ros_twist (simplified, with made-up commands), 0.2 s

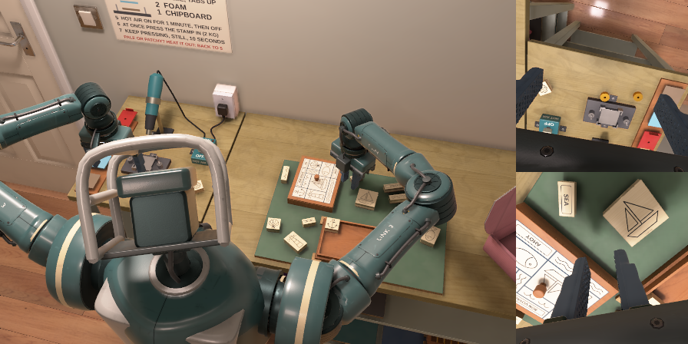R 543 -224 83, -1 0 -100, -56 -83 1, 25. L 343 309 238, 0 0 -100, 0 100 0, 110. Base. Camera -354 -290 1183, 61 22 -77, 27 -96 -6

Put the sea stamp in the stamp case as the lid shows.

right_twist: {linear: {x: 0.188, y: -0.037, z: -0.041}, angular: {x: 0.01, y: -0.01, z: -1.01}}
right_gripper: {position: 0.025}
left_twist: {linear: {x: 0.000, y: 0.000, z: 0.000}, angular: {x: 0.00, y: 0.00, z: 0.00}}
left_gripper: {position: 0.110}
cmd_vel: {linear: {x: 0.000, y: 0.000}, angular: {z: 0.00}}
